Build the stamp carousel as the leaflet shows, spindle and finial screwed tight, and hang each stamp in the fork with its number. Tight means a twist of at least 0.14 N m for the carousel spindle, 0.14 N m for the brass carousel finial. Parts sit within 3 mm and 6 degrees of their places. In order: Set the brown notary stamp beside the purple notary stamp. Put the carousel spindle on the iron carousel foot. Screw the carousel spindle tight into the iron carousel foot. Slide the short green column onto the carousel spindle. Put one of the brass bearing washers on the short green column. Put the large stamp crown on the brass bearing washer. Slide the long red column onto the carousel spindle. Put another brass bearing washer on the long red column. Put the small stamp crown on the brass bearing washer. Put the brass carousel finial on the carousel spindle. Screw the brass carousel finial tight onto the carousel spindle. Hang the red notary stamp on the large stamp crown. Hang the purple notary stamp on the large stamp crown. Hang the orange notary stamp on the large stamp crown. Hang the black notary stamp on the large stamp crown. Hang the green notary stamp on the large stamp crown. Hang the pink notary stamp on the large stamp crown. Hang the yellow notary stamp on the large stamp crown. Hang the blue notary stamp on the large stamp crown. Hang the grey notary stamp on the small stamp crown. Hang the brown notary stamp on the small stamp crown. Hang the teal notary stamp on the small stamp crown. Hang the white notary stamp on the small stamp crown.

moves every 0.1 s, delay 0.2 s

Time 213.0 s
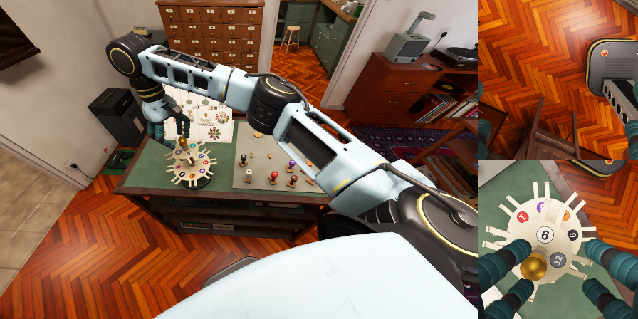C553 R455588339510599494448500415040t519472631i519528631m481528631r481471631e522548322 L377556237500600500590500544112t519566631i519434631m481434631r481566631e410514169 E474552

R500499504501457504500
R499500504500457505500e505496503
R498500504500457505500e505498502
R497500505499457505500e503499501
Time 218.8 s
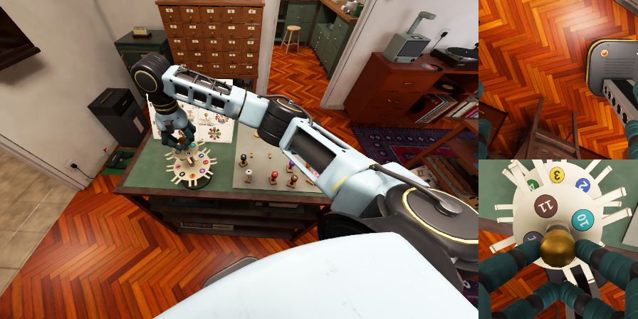C553 R457597342500600500599500517023t518480631i519520631m481507627r481494627e529562325 L377556237500600500590500544112t519566631i519434631m481434631r481566631e410514169 E474552

Rt500490500i500509500m500516503r500484503
Rt500495500i500505500m500515503r500485503
Rm500511502r500490502
Rt500502500r500494501
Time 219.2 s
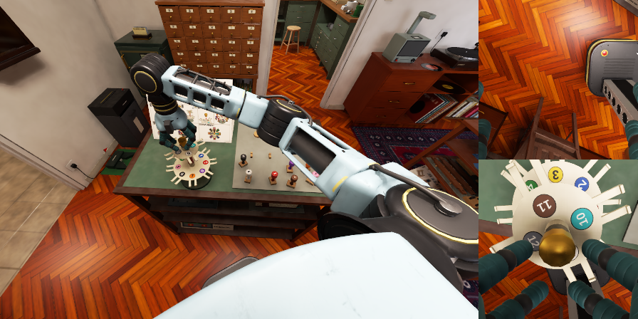C553 R457597342500600500599500516040t518471631i519527631m481518629r481481629e529562325 L377556237500600500590500544112t519566631i519434631m481434631r481566631e410514169 E474552

Rm500504501r500496501
hold
hold
R504499500500488501500
R506499501500474501500
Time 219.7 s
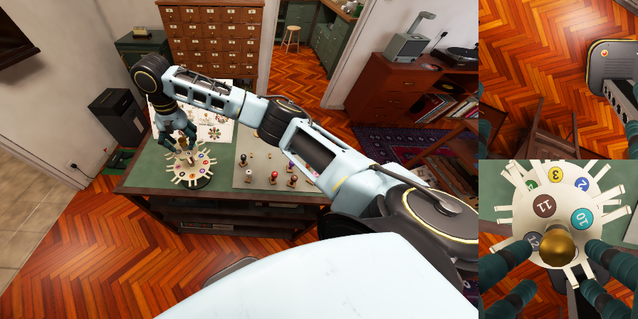C553 R457597342500600500599500516040t518472631i519528631m481527631r481474631e529562325 L377556237500600500590500544112t519566631i519434631m481434631r481566631e410514169 E474552

R508499503500456500500e507495503
R509499505500444500500e507492504
R509499507500436500500e507492504
R508500508500434500500e506494503
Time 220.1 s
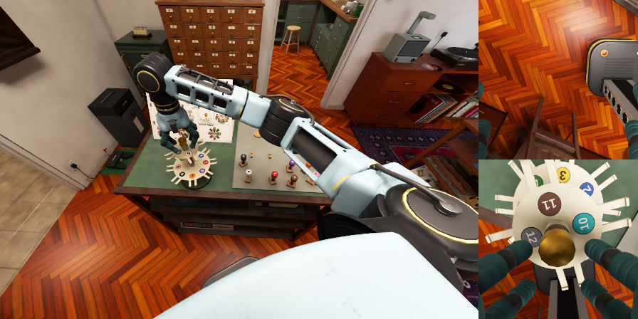C553 R458597342500600500591500541039t518473631i519528631m481527631r481473631e531562326 L377556237500600500590500544112t519566631i519434631m481434631r481566631e410514169 E474552

R506499508500433500500e504493502
R505499510500433500500
R503499510500432500500
R501499510500432500500
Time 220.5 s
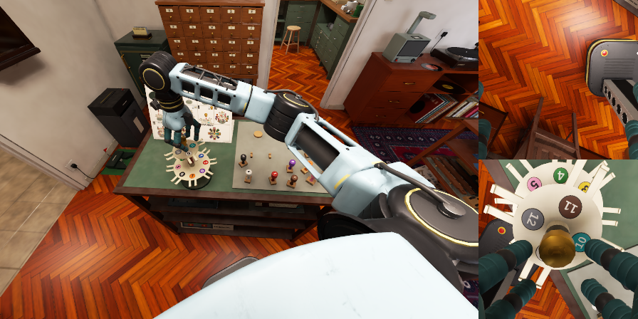C553 R460597345500600500538500593039t518473631i519528631m481527631r481473631e533559327 L377556237500600500590500544112t519566631i519434631m481434631r481566631e410514169 E474552

R498499509500432500500
R496500509500432500500
R494500508500432500500
R493499506500433500500e488490496
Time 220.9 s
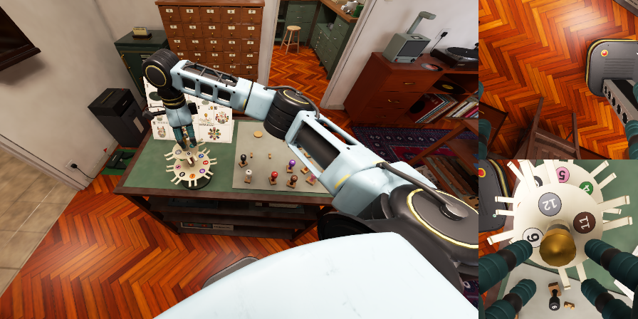C553 R460597349500600500460500592039t518473631i519528631m481527631r481473631e532557327 L377556237500600500590500544112t519566631i519434631m481434631r481566631e410514169 E474552

R492499504500433501500
R492499502500433501500
R491499500500432501500
R491499498500432500500
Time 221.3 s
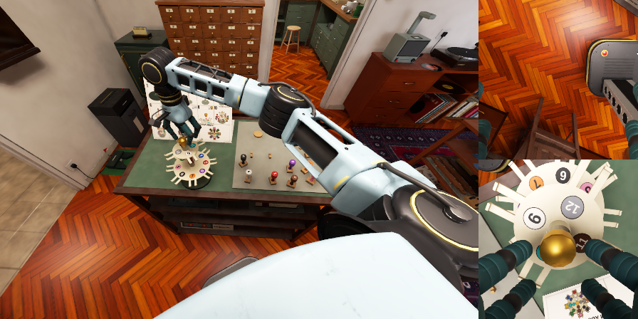C553 R457597351501600499406501535039t518473631i519528631m481527631r481473631e529554326 L377556237500600500590500544112t519566631i519434631m481434631r481566631e410514169 E474552

R491499496501432500500
R492499494501432500500e491496495
R494500492501433500500e494496497
R496500491500433500500e496495498
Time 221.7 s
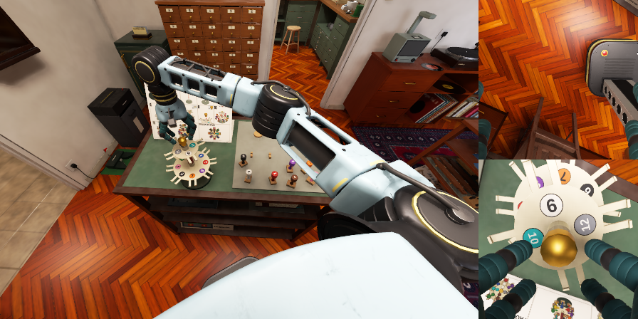C553 R454596351501600499410500457039t518473631i519528631m481527631r481473631e525553324 L377556237500600500590500544112t519566631i519434631m481434631r481566631e410514169 E474552

R497499490500432500500
R499499489500432500500
R501499488500432500500
R503500489500434500500
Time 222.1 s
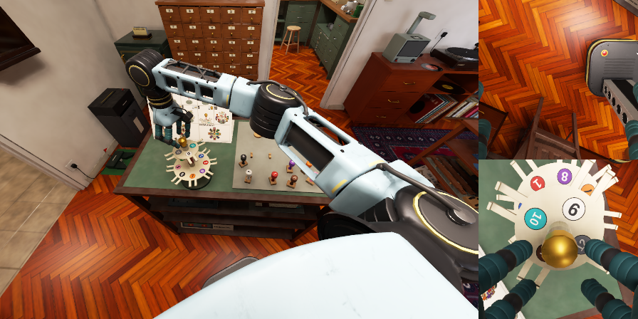C553 R452597348501600500468500405039t518473631i519528631m481527631r481473631e523552323 L377556237500600500590500544112t519566631i519434631m481434631r481566631e410514169 E474552

R504500491499443500500
R505500493499455500500t500505500i500494500m500495500r500506500
R504499495500472500500t500511500i500488500m500489500r500511500
R503499497500486501500t500508500i500491500m500492500r500508500
